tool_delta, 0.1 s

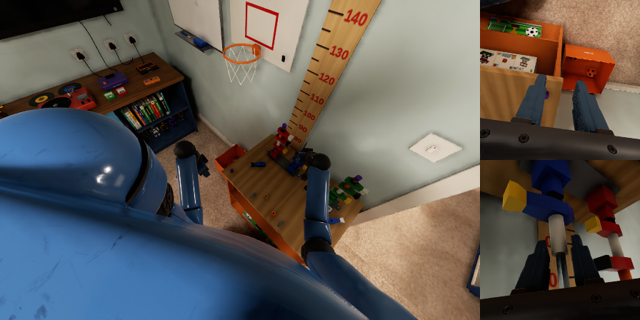R 318 708 471, 4 75 66, -100 0 6, 30. L -178 720 381, 14 98 11, -64 0 76, 36. Base. Camera 1593, 0 85 53, 100 0 0

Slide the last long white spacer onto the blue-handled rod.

R499500500500500500504 L500500500 B500500500
